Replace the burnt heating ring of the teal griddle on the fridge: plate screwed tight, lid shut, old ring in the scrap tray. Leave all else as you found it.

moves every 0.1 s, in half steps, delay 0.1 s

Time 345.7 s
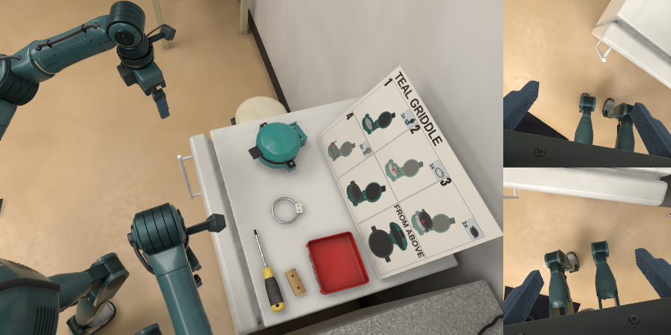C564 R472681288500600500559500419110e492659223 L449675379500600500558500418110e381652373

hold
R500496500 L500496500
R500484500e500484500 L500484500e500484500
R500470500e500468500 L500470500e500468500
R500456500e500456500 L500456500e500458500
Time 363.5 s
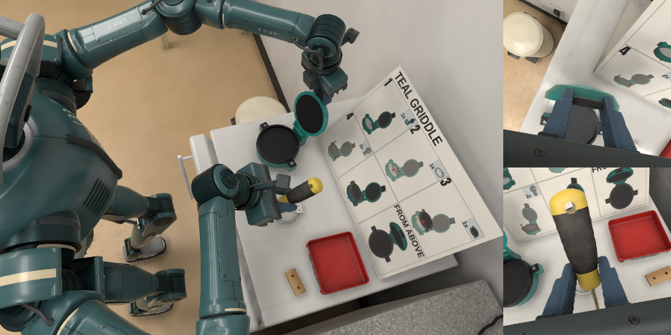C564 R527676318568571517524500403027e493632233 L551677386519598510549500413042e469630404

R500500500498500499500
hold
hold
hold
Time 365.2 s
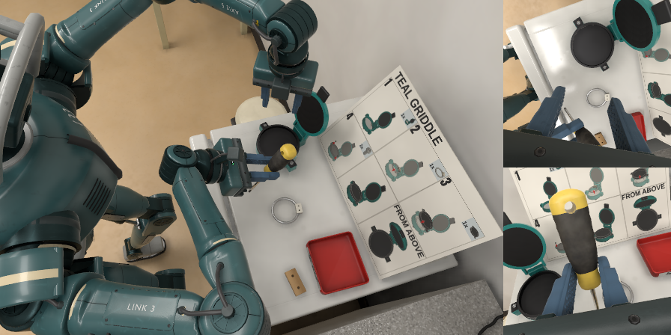C564 R516674340590537521523500403027e499628268 L517653358500600502599501488052e461611405

R455490545507500466500e475468616 L452482456497448512500
R470492538506500475500e471476593 L468494468499464509500
R484496523504500486500e481486554 L483500485499480506500
hold
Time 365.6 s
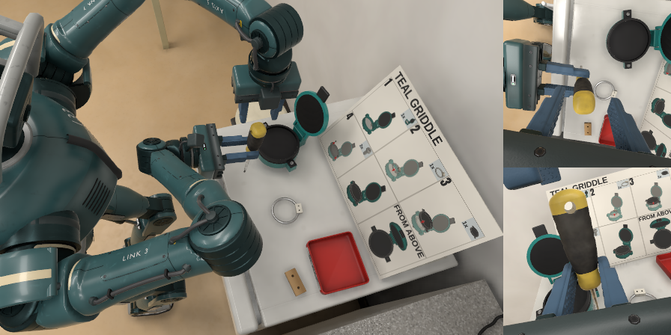C564 R508673349596515523523500403027e494623288 L508650349492600499597508522052e460608402

R500500500
L501500498
L501502498
L499512497
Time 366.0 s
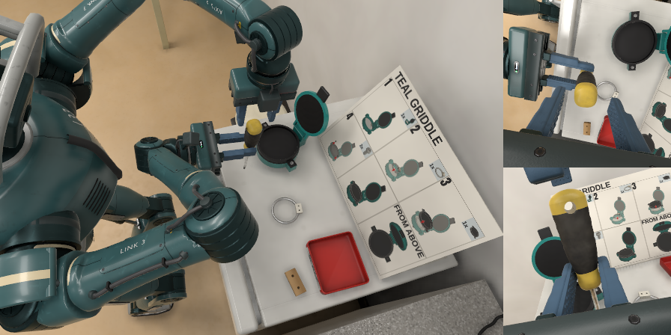C564 R508673349596514523523500403027e494623288 L508650349491600499597509523052e460608403

L499524494
L499538494501500498500
L496550495
L495556497e504512509
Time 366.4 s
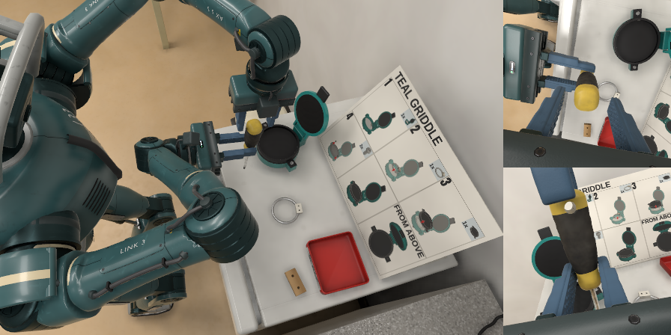C564 R508673349596514523523500403027e494623288 L507657348492600499597508523052e461610404

L497556498
L498548499
L497538501
L497522501
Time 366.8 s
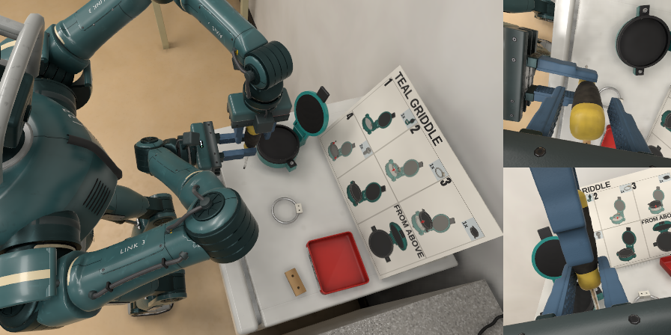C564 R508673349596514523523500403027e494623288 L506668348492600499597508523052e462613406

hold
hold
hold
L500498500500500500460
L500498500500500500460
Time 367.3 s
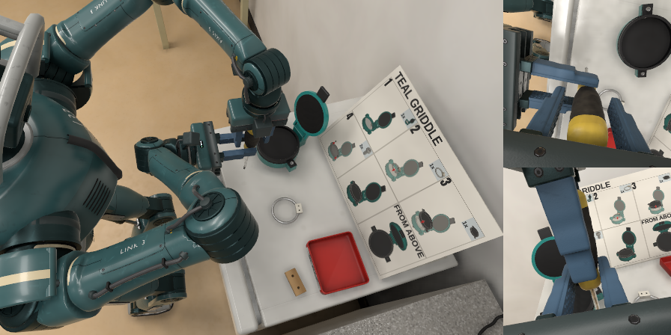C564 R508673349596514523523500403027e494623288 L506669348492600499597508523052e462614406

L500500500500500500460
L500500500500500500460
hold
hold
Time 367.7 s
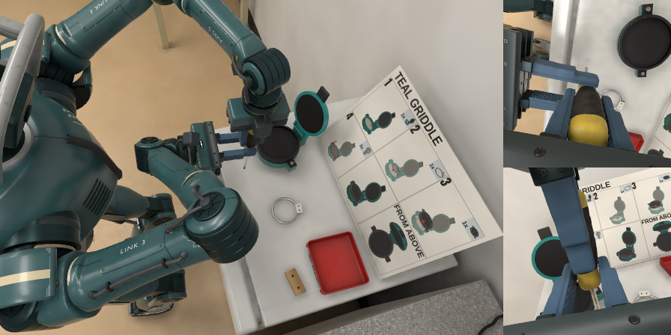C564 R508673349596514523523500403027e494623288 L506669348492600499597508523029e462613406

hold
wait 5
R500500500500500500519
hold
hold
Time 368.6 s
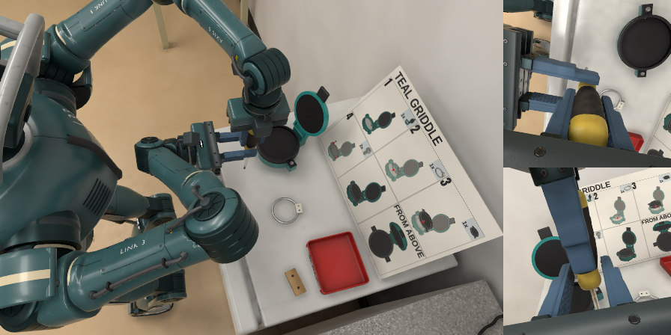C564 R508673349596514523523500403042e494623288 L506669348492600499597508523029e462614406

hold
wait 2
R489498498e495494509
R473496495e486480519
R463500496498498503500e480472525
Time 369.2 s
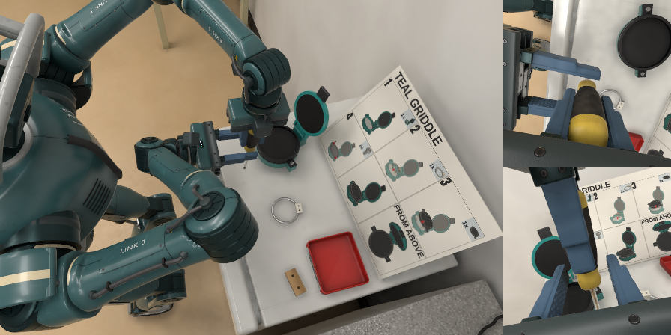C564 R506672349596514523523500403046e493621290 L506669348492600499597508523029e462613406

R466510505495496511500e479472522
R487526518491494523500e483470508 L504500500
R511544532484490533500e489472491 L514500504
R531556545482484541500e503488472 L525500509501500498500
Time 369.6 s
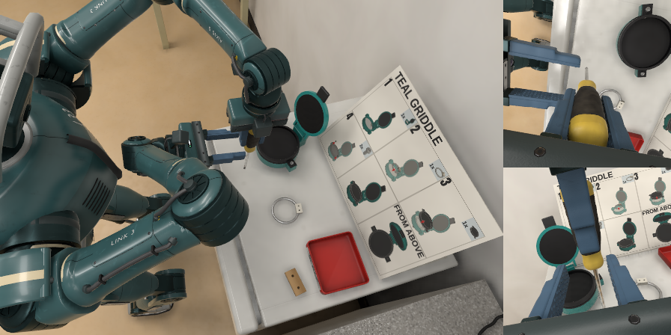C564 R502676351593526525527498404046e490615292 L507669348492600499597508523029e462614406

R545562553483480546500 L533500511500500496500
R550568557483478546500 L535496508
R548570556486476545500e531548465 L537496509498502499500
R550572552489478540500e529556476 L535492508
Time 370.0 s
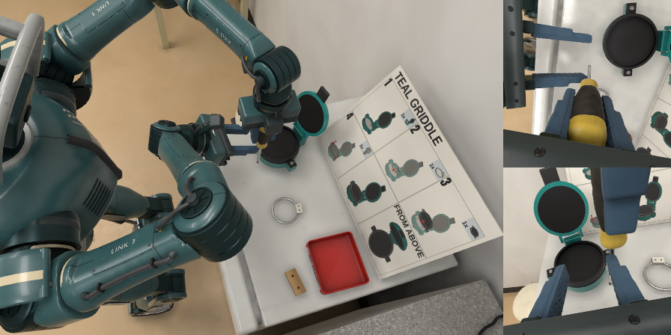C564 R510688362577556531540496408046e494620285 L514669351496600500597504523030e464615404

R546564543494482529500 L543498515499500497500
R538560533496488518500 L543500515
R534556525 L543500515500500496500
R529550518 L543502515500500496500
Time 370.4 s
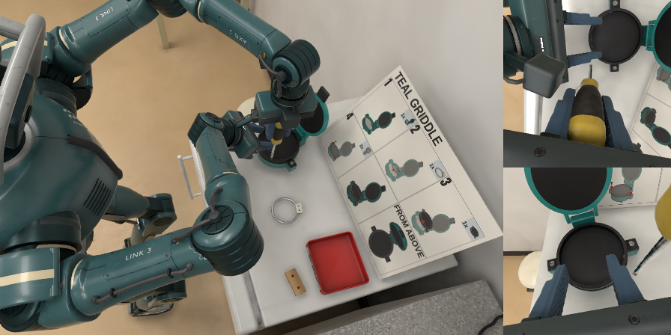C564 R519702370562571535550500413046e497629285 L523668353496600499597504522029e466618400

R525540513500498500500 L543500515
R516524508 L541500514502500497500
L536504510502500497500
R502502501 L530510509500500496500
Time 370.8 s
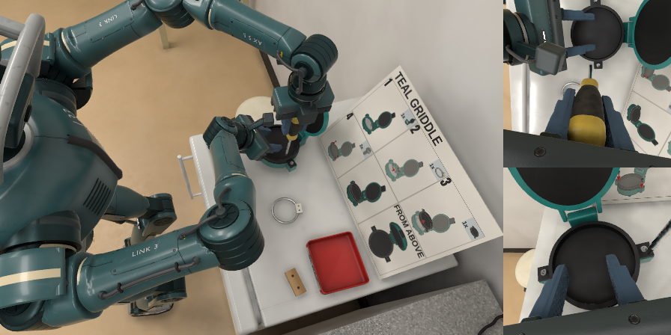C564 R523709373561571535550500414046e498634287 L532669356499600500597501522029e469621395

R500500500 L521516508
L511520505
L504520500
L501514498
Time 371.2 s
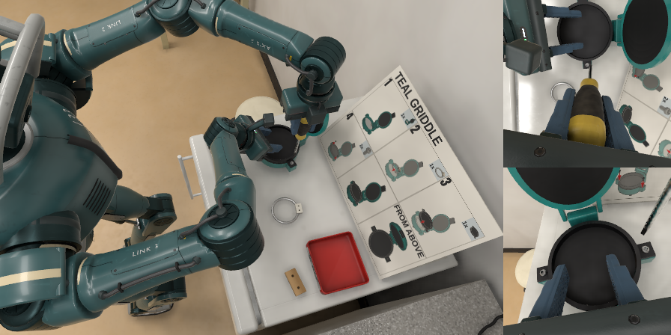C564 R523709373561571536550500414046e498634287 L535672357500600500597500522029e470623394

hold
hold
hold
R498506499
R497516498500496500500
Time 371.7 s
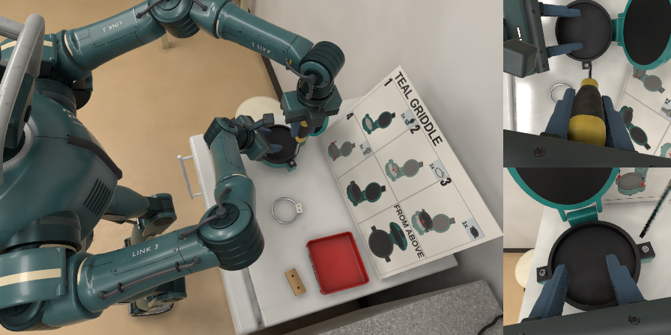C564 R523709373561571536550500414046e498634287 L535674357500600500597500522029e470623395

R497524498500494500500
R499526497
R500522500
hold
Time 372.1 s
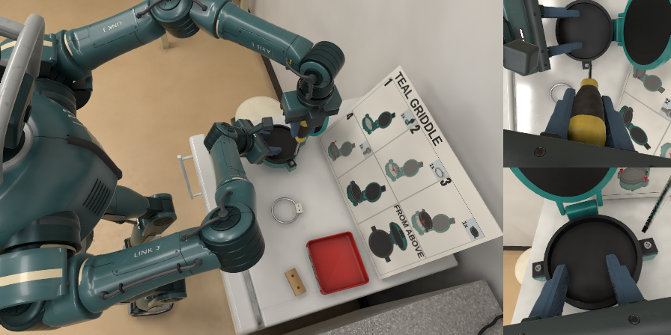C564 R523712372561570538552500415046e498636287 L535673357500600500597500522029e470623395

hold
hold
hold
L501504498
L500508493502508501500
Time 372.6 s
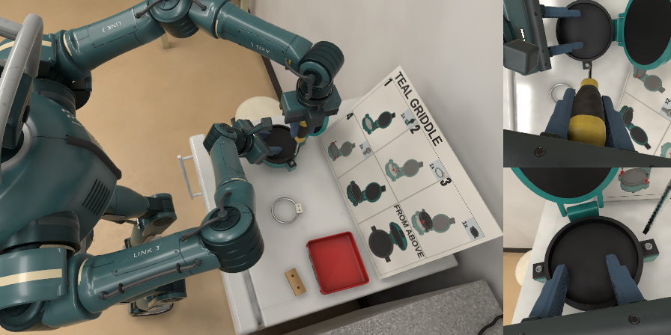C564 R523712373562569538553500415046e498636287 L535674357500600500597500522029e470623395

L495512492502546501500
L491512495502588501500
L492508502500610500500
R499520497 L495502509500614500500e497502517
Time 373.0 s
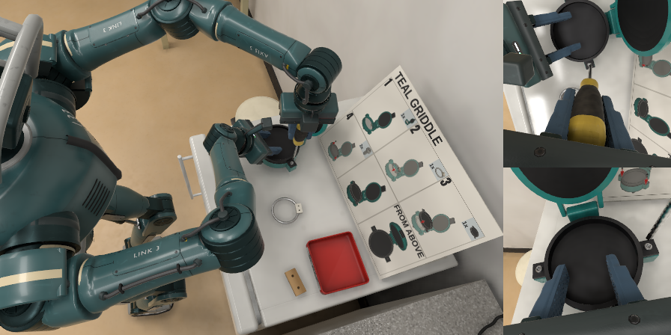C564 R523712373562569538553500415046e498636287 L533676355500600501598500481029e470625396

L497500512500614500500e499500513
L500500512502614501500
L503502511502614501500
L504502512500616500500
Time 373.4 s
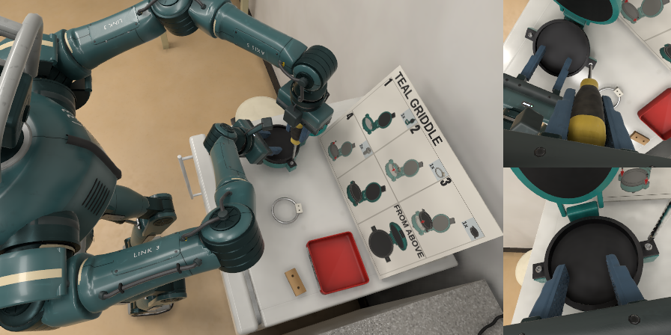C564 R523712373561569538553500415046e498636287 L533676358500600501543500410029e470626399

L505502510500616500500
L506500509502608501500
L506500506502568501500
L503502502500526500500
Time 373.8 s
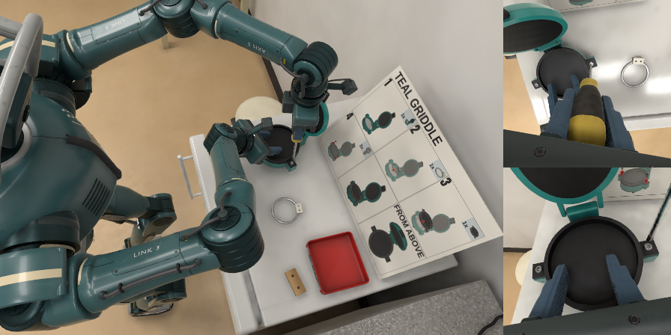C564 R523712373561569538553500415046e498636287 L533676359500600501477501403029e470628399

R497520498
hold
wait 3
L503500502
hold
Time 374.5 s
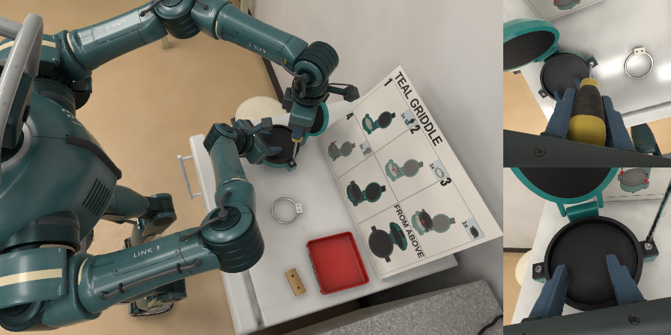C564 R523712373562569538553500415046e498636287 L534676360500600500473500404029e470628400

hold
hold
L501508498500506500500
L498512496499512502500
L499514497
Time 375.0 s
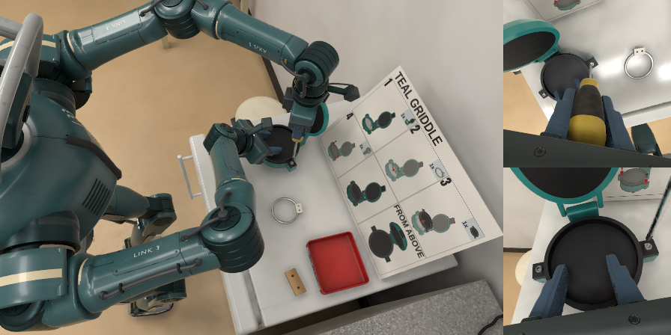C564 R523712373562569538553500415046e498636287 L533677359500600500470500405029e470629400

L501510498
L502512501500500500500
L502512501500492500500
L499510497500452500500
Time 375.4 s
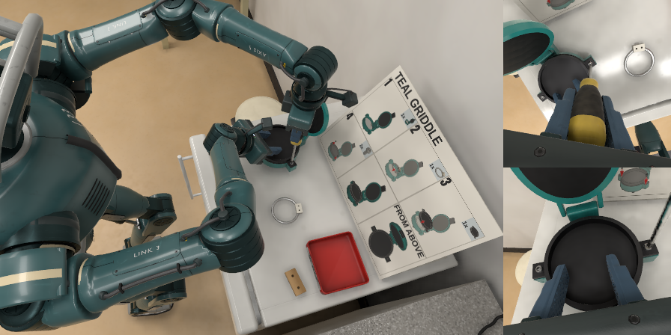C564 R523712373561569538553500415046e498636287 L533678359500600500468500405029e471630400

L497508493499408502500e500490496
L498508492499386502500
L501508491499380502500
L504508490499378502500
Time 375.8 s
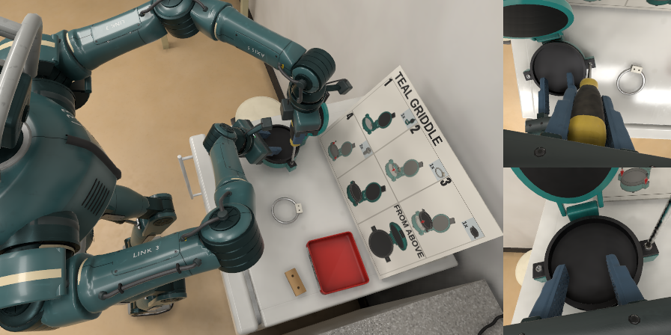C564 R523712373561569538553500415046e498636287 L533679357500600500531500405029e470628399

L505506491499378502500
L507506493500378500500
L509506494500380500500e501488484
L510506495499380502500e499486483
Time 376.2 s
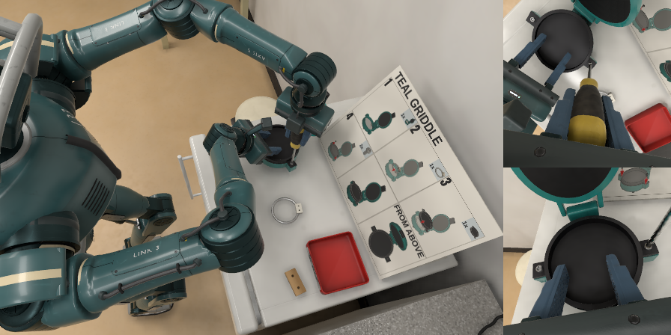C564 R523712373562569538553500415046e498636287 L533679355500600500596500473029e470626397

L511506497499378502500
L512506500499378502500
L512506500501380503500
L512506503501380503500
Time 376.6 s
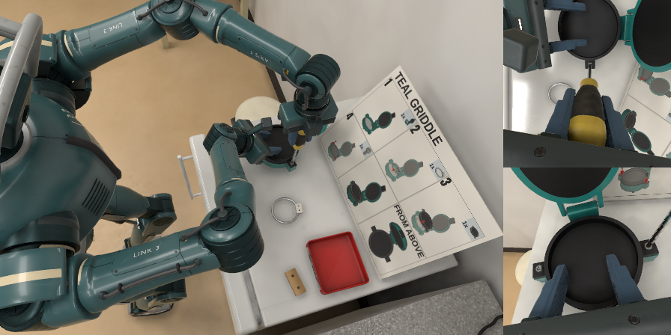C564 R523712373561569538553500415046e498636287 L535679355500600500589500547029e471624393

L511506505499380502500
L509506508499378502500
L506506509500378500500
L505506510499380502500
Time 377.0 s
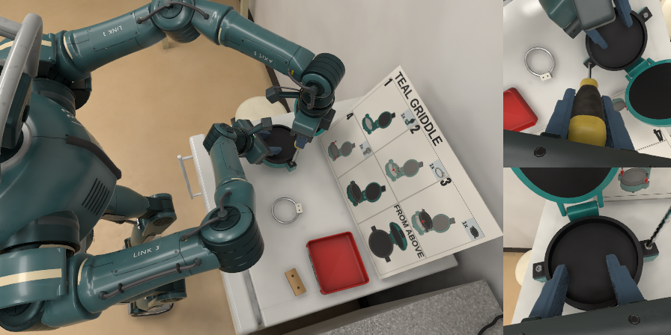C564 R523712373561569538553500415046e498636287 L537679356500600500511500599029e471623391

L505506510499380502500e497488493
L503506511499378502500
L501506510501378503500
L498506511499380502500
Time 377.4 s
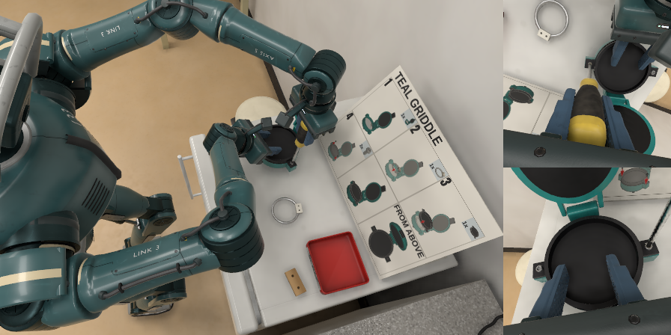C564 R523712373561569538553500415046e498636287 L537679358500600500431500573029e470621391

L496504510499380502500
L493504507499380502500
L494504506499388502500
L498504503499428502500
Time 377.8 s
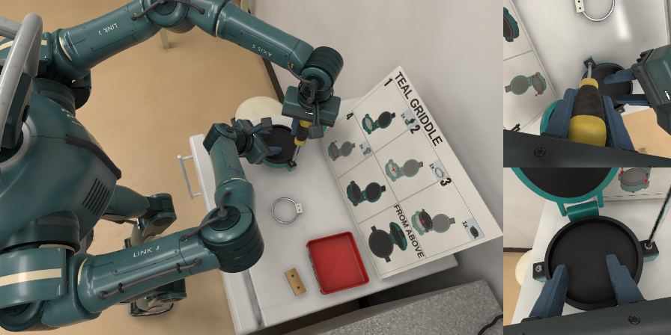C564 R523712373561569538553500415046e498636287 L536679359500600500400500506029e468618392

L501504503500470500500
L502504501
hold
hold
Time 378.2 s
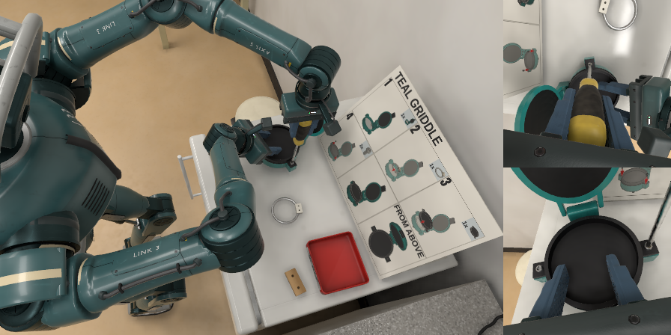C564 R523712373561569538553500415046e498636287 L536679360500600500401500484029e468617392

L503500502
L504496500502510501500
L507494500502550501500
L509496496500592500500e507510493
L510500495500616500500e506512494
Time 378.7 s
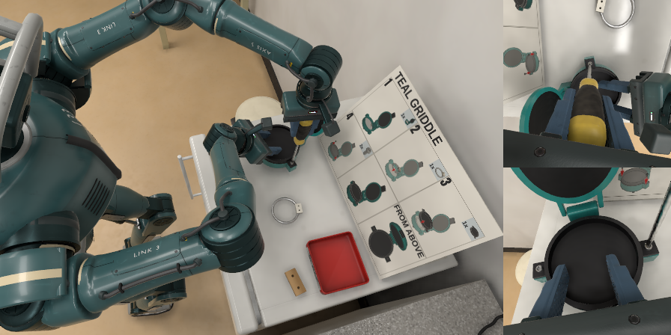C564 R523712373561569538553500415046e498636287 L536678359500600500400500507029e469618391

L509502494500620500500
L505502491500620500500
L504502490500620500500
L504502490500620500500
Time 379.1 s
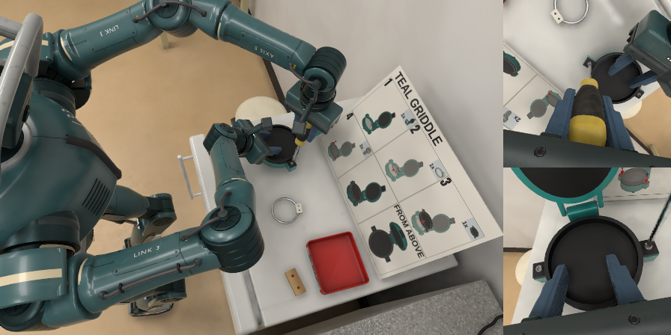C564 R523712373561569538553500415046e498636287 L537678358500600500440500580029e470621391

L501502491500620500500
L498502492500620500500
L495500492500622500500
L494500494500620500500
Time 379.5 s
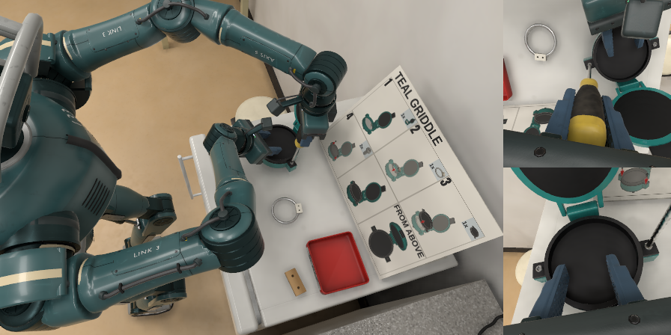C564 R523712373561569538553500415046e498636287 L537678356500600500523500597029e471624391

L493502496500620500500
L492502497500620500500e497500512
L491502499500620500500e497500512
L492500502500620500500e498504515
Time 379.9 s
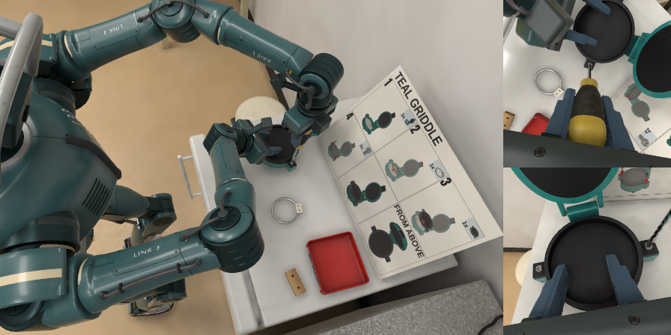C564 R523712373561569538553500415046e498636287 L535678355500600500593500535029e471624394

L492502505500620500500
L493502507500620500500
L495502509500620500500
L496502510502622501500
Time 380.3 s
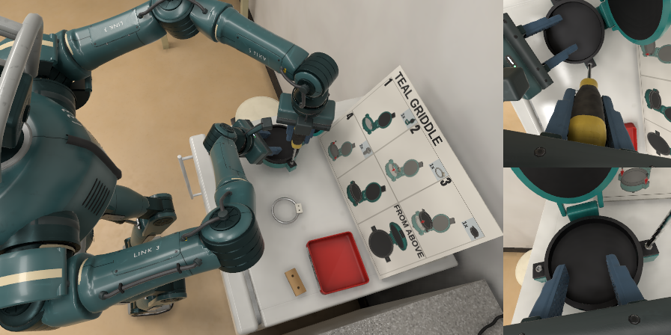C564 R523712373561569538553500415046e498636287 L533678356500600500592500461029e470626398

L498502511502620501500
L500500512500620500500
L503502511500612500500e500504507
L503504507500572500500
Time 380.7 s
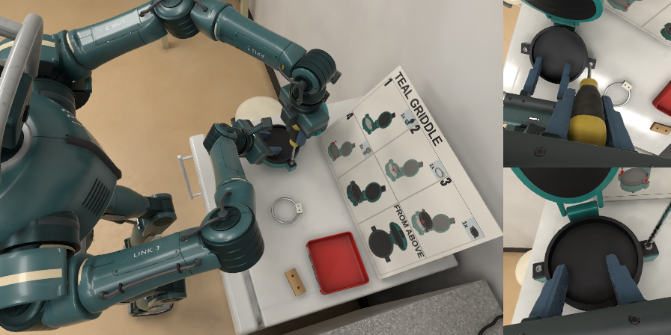C564 R523712373561569538553500415046e498636287 L532678358500600500530500405029e470628400

L503504502500528500500
L502510501
L502514501
L502512501502500501500
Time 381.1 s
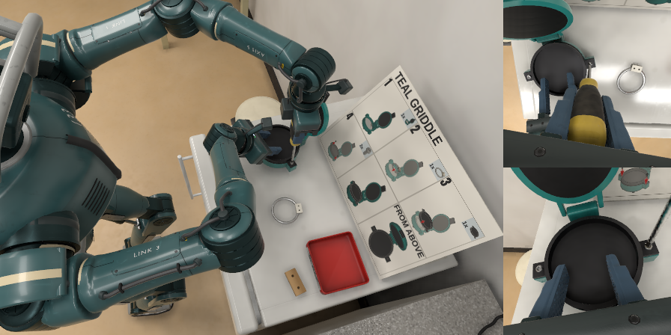C564 R523712373561569538553500415046e498636287 L533679358501600500509500400029e470629400

hold
R499522497
hold
L502510504501492503500
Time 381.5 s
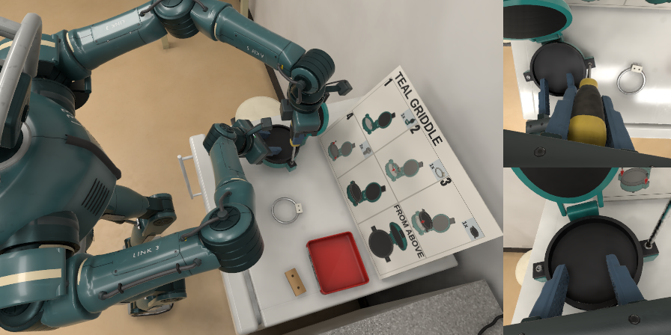C564 R523712373562569538553500415046e498636287 L533679358501600500509500400029e470629400

L501510498499452502500
L501510494499406502500
L503508492501384503500
L505508491501378503500
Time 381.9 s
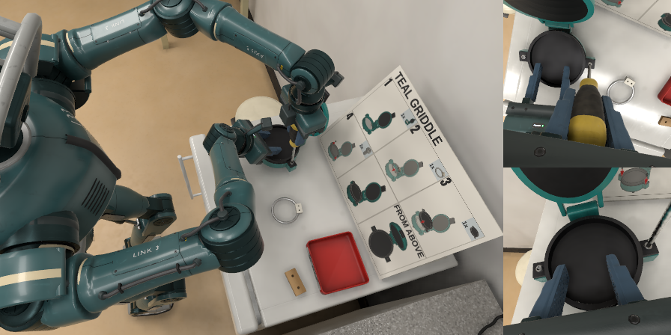C564 R523712373562569538553500415046e498636287 L533679356500600500567500426029e470628399

L507508493501378503500e498488485
L509508494499378502500
L509508496499378502500
L509508496501376503500
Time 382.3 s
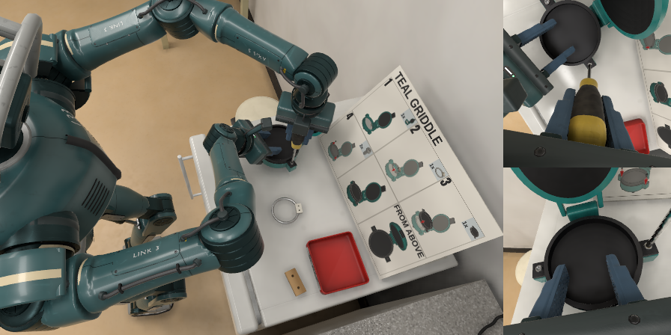C564 R523712373562569538553500415046e498636287 L534679355501600500600499492029e470626396

L510508499501376503500
L512508500501378503500
L511508505499378502500
L510508506499378502500
